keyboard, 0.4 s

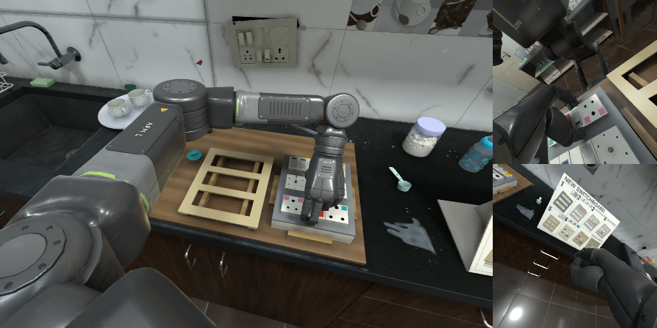R 551 313 -128, 0 100 0, 41 0 91, 0, tips 33 79 94, 29 110 121, 5 40 65, -9 37 62, -22 37 58. L 136 471 316, 0 100 0, 23 0 97, 42, tips 15 -18 124, 24 -74 125, 7 -75 125, -10 -43 56, -22 -42 51. Base. Head 38 44. Camera 538, -1 72 70, 100 2 0

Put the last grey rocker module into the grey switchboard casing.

R> ring 0 0 -2 little -1 1 -2 L> a1 r2 z3 thumb -2 32 8 index 1 -17 3 middle 1 -15 4
